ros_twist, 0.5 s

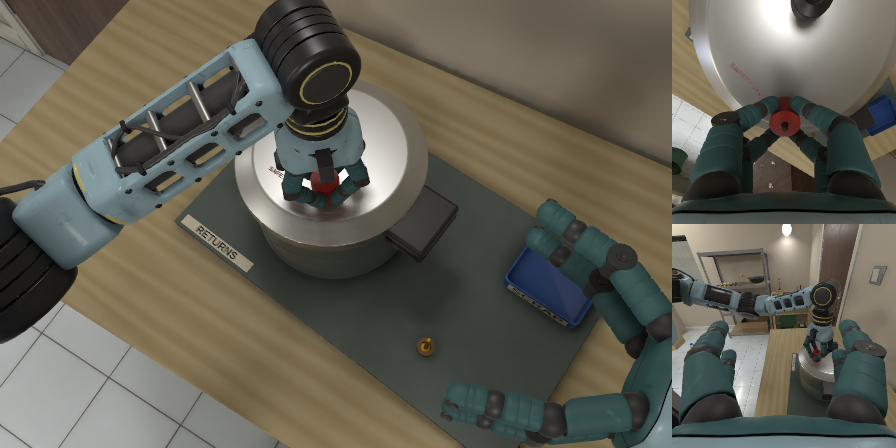R 476 -90 436, -1 100 -7, 100 1 -4, 112, tips 19 -66 131, 19 66 131, -19 66 131, -19 -66 131. L 588 133 212, 0 0 -100, 67 -74 0, 10, tips 19 13 131, 19 -12 131, -19 -9 131, -19 9 132. Base. Camera 344 -61 807, 32 24 -92, 52 -86 -5

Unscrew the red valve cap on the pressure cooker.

right_twist: {linear: {x: 0.000, y: 0.000, z: 0.000}, angular: {x: 0.00, y: 0.00, z: 0.00}}
right_gripper: {position: 0.112}
right_thumb: {thumb_x: 0.000, thumb_y: 0.000, thumb_z: 0.000}
right_index: {index_x: 0.000, index_y: 0.000, index_z: 0.000}
right_middle: {middle_x: 0.000, middle_y: 0.000, middle_z: 0.000}
right_ring: {ring_x: 0.000, ring_y: 0.000, ring_z: 0.000}
left_twist: {linear: {x: 0.000, y: 0.000, z: 0.000}, angular: {x: 0.00, y: 0.00, z: 0.00}}
left_gripper: {position: 0.017}
left_thumb: {thumb_x: 0.001, thumb_y: 0.024, thumb_z: 0.005}
left_index: {index_x: 0.000, index_y: -0.031, index_z: 0.011}
left_middle: {middle_x: 0.000, middle_y: -0.032, middle_z: 0.011}
left_ring: {ring_x: 0.000, ring_y: 0.034, ring_z: 0.012}
cmd_vel: {linear: {x: 0.000, y: 0.000}, angular: {z: 0.000}}
